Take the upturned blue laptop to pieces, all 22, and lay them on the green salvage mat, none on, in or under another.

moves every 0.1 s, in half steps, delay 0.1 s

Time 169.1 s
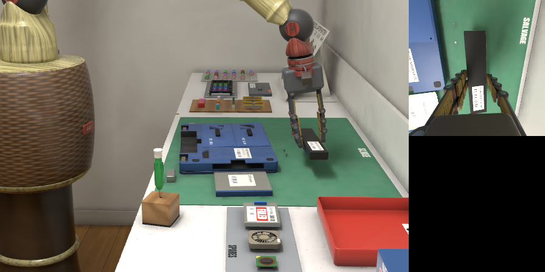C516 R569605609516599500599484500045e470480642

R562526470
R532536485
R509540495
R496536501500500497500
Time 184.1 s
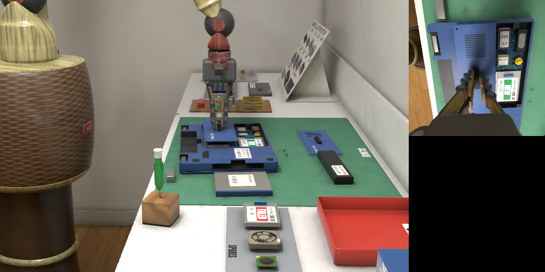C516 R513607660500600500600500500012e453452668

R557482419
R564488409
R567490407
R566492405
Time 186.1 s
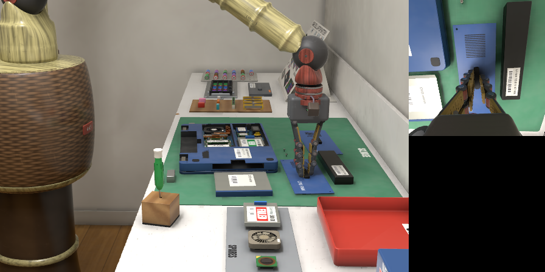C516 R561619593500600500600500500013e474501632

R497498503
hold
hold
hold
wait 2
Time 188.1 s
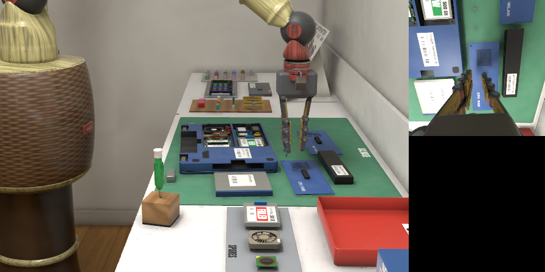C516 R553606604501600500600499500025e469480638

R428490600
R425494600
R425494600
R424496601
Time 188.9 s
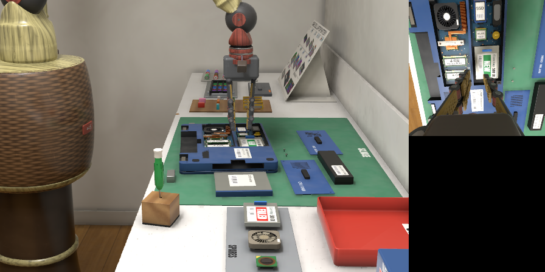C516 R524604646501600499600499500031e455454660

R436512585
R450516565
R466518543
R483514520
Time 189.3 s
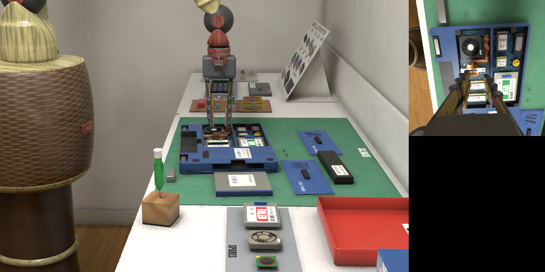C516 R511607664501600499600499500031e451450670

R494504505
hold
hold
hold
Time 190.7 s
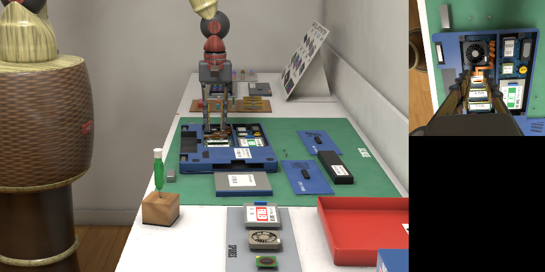C516 R509611667500600500600500500031e453453671

R497510500
hold
hold
hold
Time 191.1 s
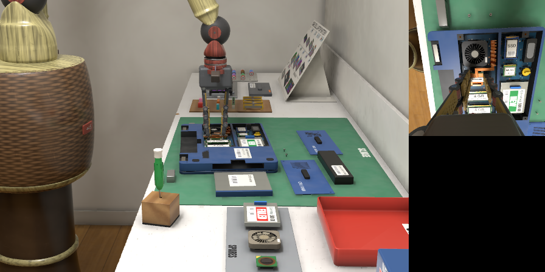C516 R509614667500600500600500501031e454454671

R499500498500500500490
R499500498500500500490
R499500498500500500490
hold
hold
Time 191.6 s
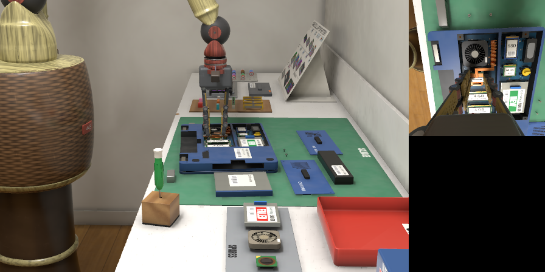C516 R509614667500600500600500501031e454455671

R496500498500500500481
hold
hold
hold
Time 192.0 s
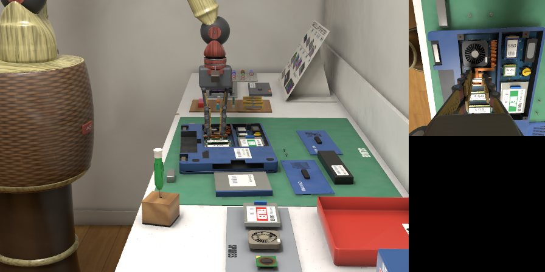C516 R509614667500600500600500501023e454455671

hold
hold
hold
R499496498
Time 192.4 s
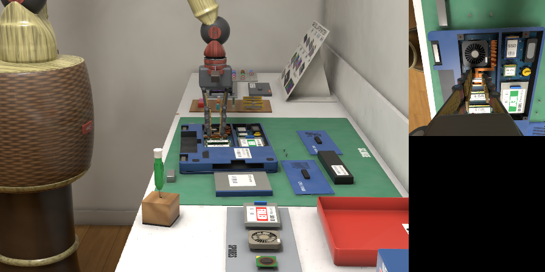C516 R509614667500600500600500501023e454455671

R499492498
R499484498
R499474498
R496474498
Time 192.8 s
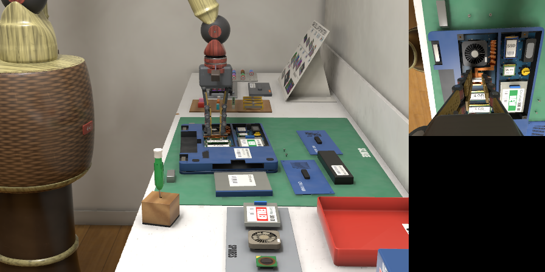C516 R509613667500600500600500501022e454454671

hold
hold
hold
hold
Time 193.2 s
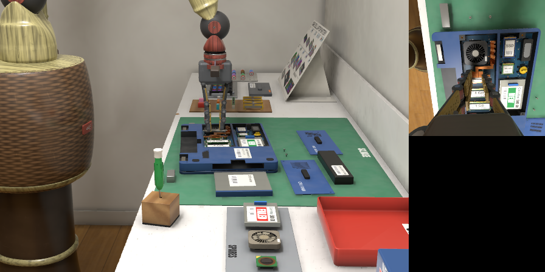C516 R509611667500600500600500501022e452452671

R499494498
R502488499
R524476495
R553466488
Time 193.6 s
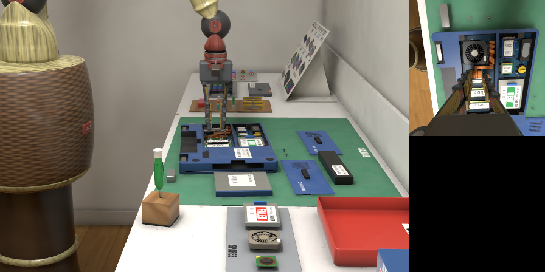C516 R510610666500600500600500501022e452452671

R582470482
R602480477
R614492475500502500500
R617496475
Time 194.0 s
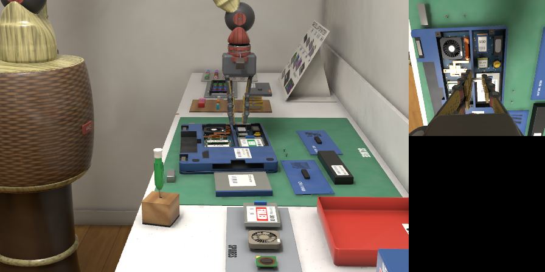C516 R528605663499600500600501501022e457455670

R614504475
R607512476
R586526480
R565536486
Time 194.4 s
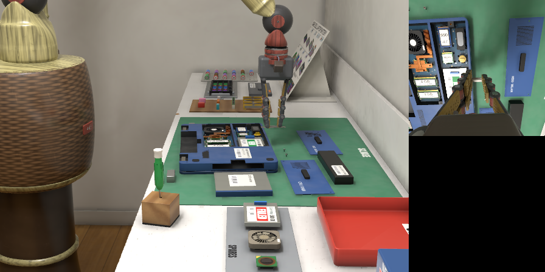C516 R552607658499600500600501500022e469469667

R533544492
R510544496
R496538498
R494528500500500497510
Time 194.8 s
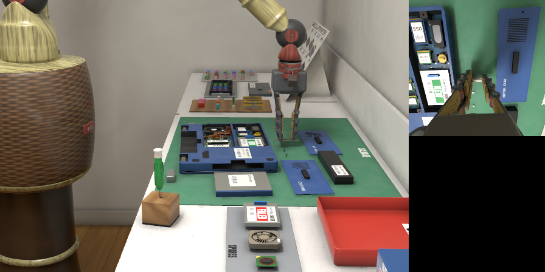C516 R559617656499600500600501500022e475481666

R497516500500500497507
R497508500
R499500498500500500500
hold
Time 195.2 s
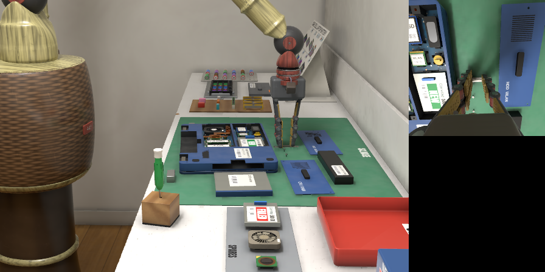C516 R558621656501600500600499500023e476484666

hold
hold
hold
hold
R497486500
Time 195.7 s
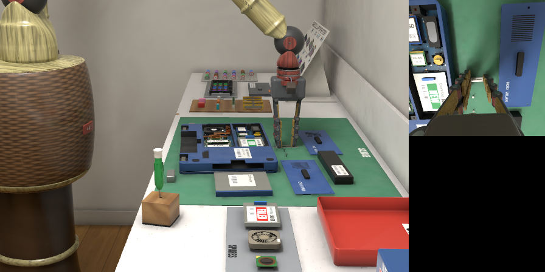C516 R558621656500600500600500500030e476484666

R497476500
R497464500
R496460498
R499456498
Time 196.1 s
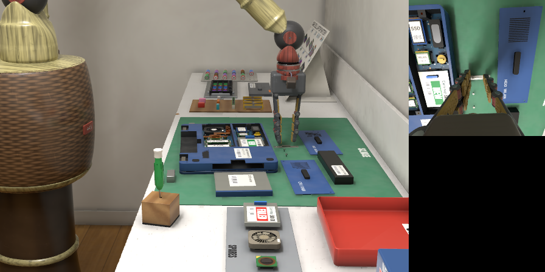C516 R558616656500600500600500500030e475481666

R496458498500504500488
R490462501500522500500
R482464500500544500500
R470470502501560502500
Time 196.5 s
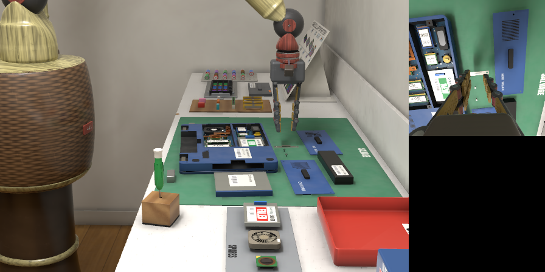C516 R558608657501600500599499490029e473475666

R462474502500566500500
R454482503500568500500
R450488504500570500500
R450494504501570502500
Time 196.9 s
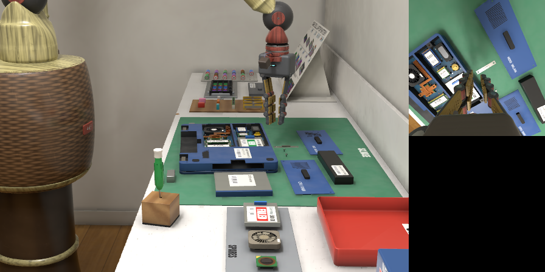C516 R550604657501600500583499445018e468468667

R452496502501570502500
R452502502500572503500
R453504504498572501500
R456512504500566500500
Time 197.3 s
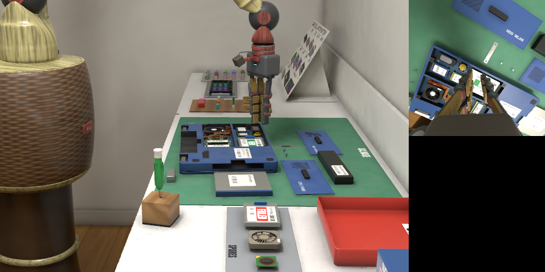C516 R540605658500600499545500411018e464462667

R463516503500560500500
R474518501501550502500
R486516499500536500500
R493508498500520500500
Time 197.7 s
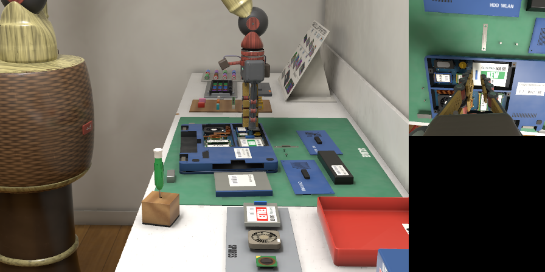C516 R534608659500600500506500400018e462461667

hold
hold
hold
hold
R497510500
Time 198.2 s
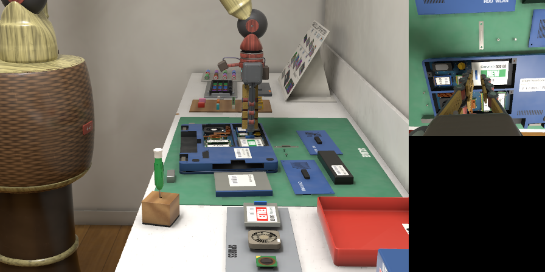C516 R533609659500600500501500400018e462461667

R497522500
R497526500
R499518498
R496512498
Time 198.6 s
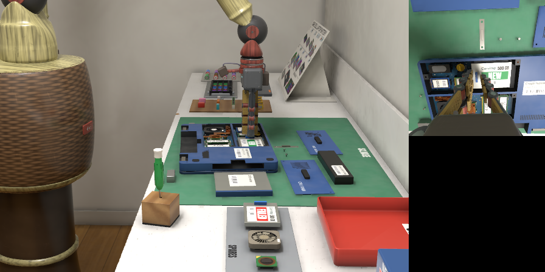C516 R533614659500600500501500400018e464464667

R496504498
R499498498
hold
R499496498500500500482
hold
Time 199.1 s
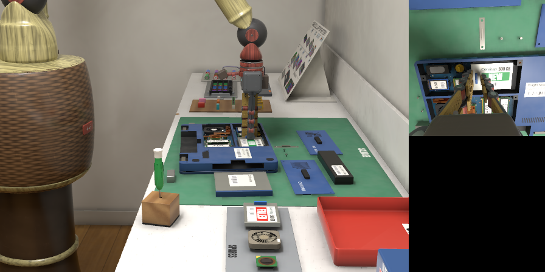C516 R533615659500600500501500400018e465466667

hold
hold
hold
hold
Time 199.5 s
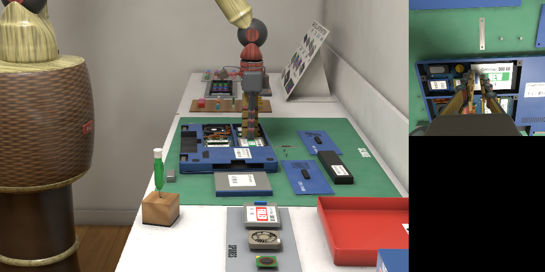C516 R533615659500600500501500400010e465466667

R497496497
hold
hold
hold
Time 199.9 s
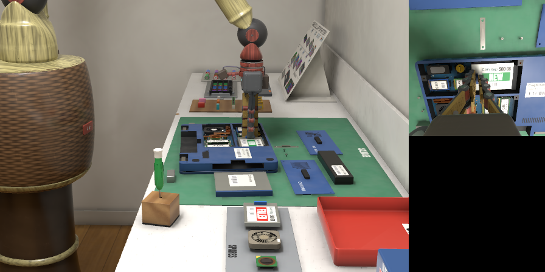C516 R533616659500600500501500400005e465466667

R497486497
R497470497
R497462497
Re504486499
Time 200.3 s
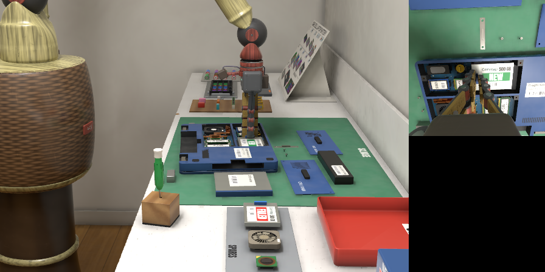C516 R533615659500600500501500400005e464465667

R499480498
R500482500
hold
hold
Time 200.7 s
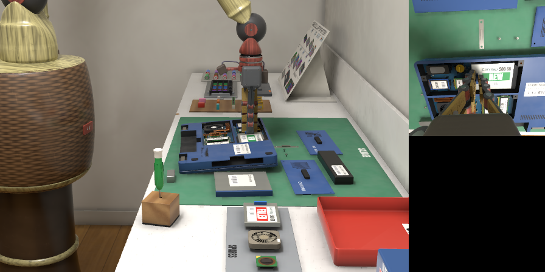C516 R533612659500600500500500400005e463462667

hold
R500494500
R500500500
R499504498
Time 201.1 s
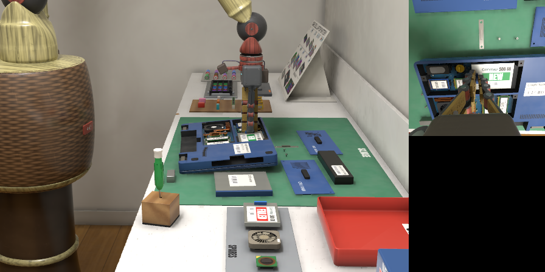C516 R533612659499600499500499400005e463462667

R499506498
R497504500
R496502498
R496498498
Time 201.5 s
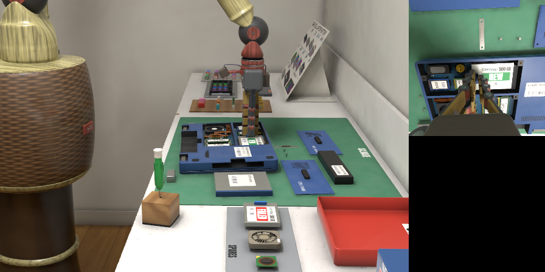C516 R534614659499600499501499400005e465464667

R496492498
R496470498
R496448498
R496450498
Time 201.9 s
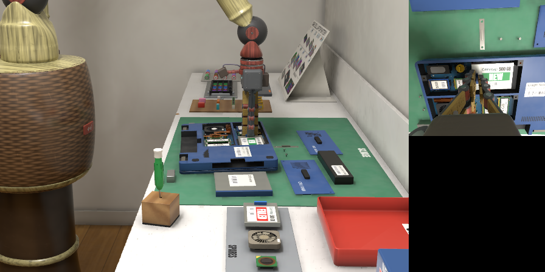C516 R533613659500600500501500400005e464464667

hold
hold
hold
hold
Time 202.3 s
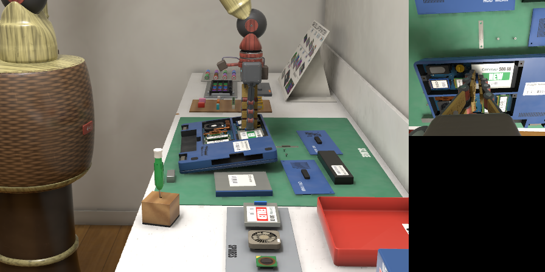C516 R533609659499600499500499400005e462461667

R500486500
hold
hold
R499496498
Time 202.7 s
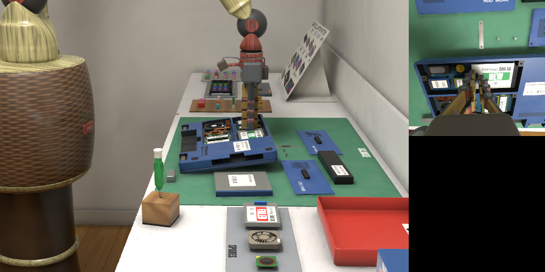C516 R533609659500600499500499400005e462461667

R499506498
R499514498
R497514500
R494510500
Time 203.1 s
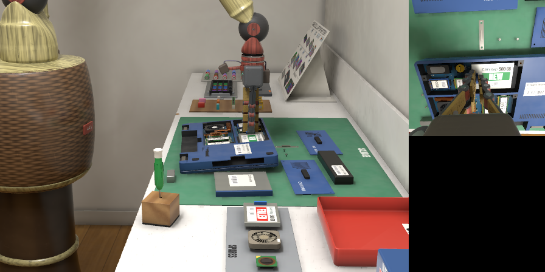C516 R534612659499600500500500400005e464463667

R493508498
R493504498
R493494498
R493460498
